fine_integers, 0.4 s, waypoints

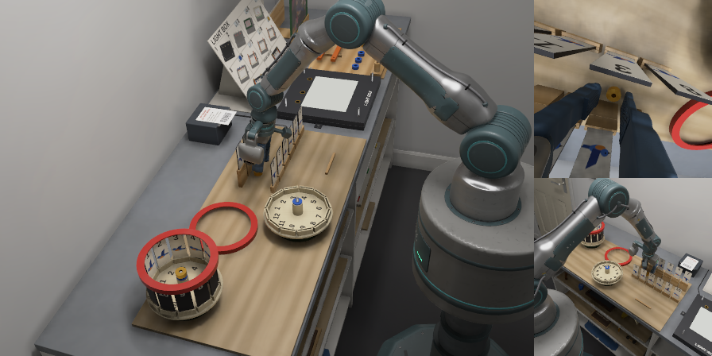R 585 -311 55, 15 2 -99, 29 96 7, 35. Base. Camera 455 1032 1175, 6 -75 -65, -100 -2 -7
58500,-31109,5524,4407,29599,702,3544,0,0,0

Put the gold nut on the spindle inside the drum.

58541,-31137,2672,4409,29605,709,3544,4,-12,0
